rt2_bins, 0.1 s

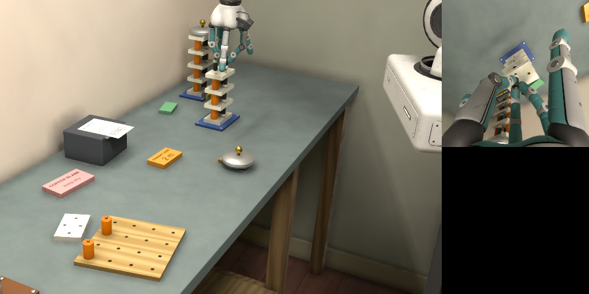R 519 -471 195, 1 0 -100, 94 -35 1, 6, tips 0 -11 146, 95 -30 143, 7 9 146, -6 9 146, -96 -31 142. Camera 437 1116 673, 5 -90 -43, -100 -8 5

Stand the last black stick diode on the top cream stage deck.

0 128 127 127 128 128 128 234 128 128 128 128 128 128 128 128 128 128 128 128 128 128 128
